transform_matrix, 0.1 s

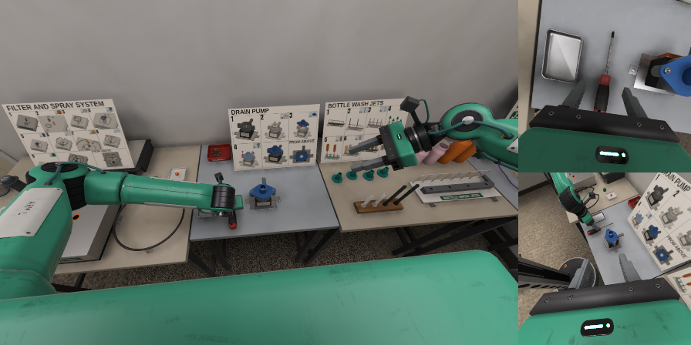R 440 -300 1237, 21 71 -67, 96 -27 1, 55. L 484 76 932, 34 1 -94, 4 -100 0, 70. Base. Head -5 53. Camera 129 -9 1621, 60 -6 -80, -9 -100 0
right matrix: 0.175 0.963 0.206 0.440 0.651 -0.270 0.709 -0.300 0.738 0.010 -0.674 1.237; gripper: 0.055
left matrix: 0.939 0.038 0.341 0.484 0.037 -0.999 0.011 0.076 0.341 0.003 -0.940 0.932; gripper: 0.070
base: 0.000 0.000 0.000
head: -0.094 0.920

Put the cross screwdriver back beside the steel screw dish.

right matrix: 0.177 0.962 0.207 0.440 0.650 -0.272 0.709 -0.300 0.739 0.009 -0.674 1.238
left matrix: 0.940 0.040 0.339 0.474 0.038 -0.999 0.012 0.083 0.340 0.002 -0.941 0.974
head: -0.097 0.918
